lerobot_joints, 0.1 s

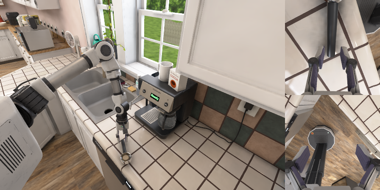R joints 152 0 92 0 -60 0, 564 -247 398, 0 0 -100, 0 -100 0, 96. L joints 123 48 117 -62 -15 -51, 394 391 37, -1 -25 -97, -95 -29 9, 35. Torso joints 832. Camera 540 -197 786, -3 82 -57, 100 5 1
{"right_j1.pos": 152.0, "right_j2.pos": 0.1, "right_j3.pos": 91.8, "right_j4.pos": -0.2, "right_j5.pos": -60.2, "right_j6.pos": 0.0, "right_grip.pos": 100, "left_j1.pos": 122.5, "left_j2.pos": 47.9, "left_j3.pos": 116.7, "left_j4.pos": -62.1, "left_j5.pos": -14.7, "left_j6.pos": -50.6, "left_grip.pos": 37, "t1.pos": 831.6}

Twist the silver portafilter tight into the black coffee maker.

{"right_j1.pos": 152.1, "right_j2.pos": 0.0, "right_j3.pos": 91.9, "right_j4.pos": -0.1, "right_j5.pos": -60.1, "right_j6.pos": 0.0, "right_grip.pos": 100, "left_j1.pos": 119.5, "left_j2.pos": 46.0, "left_j3.pos": 115.8, "left_j4.pos": -60.3, "left_j5.pos": -11.5, "left_j6.pos": -51.9, "left_grip.pos": 37, "t1.pos": 831.7}
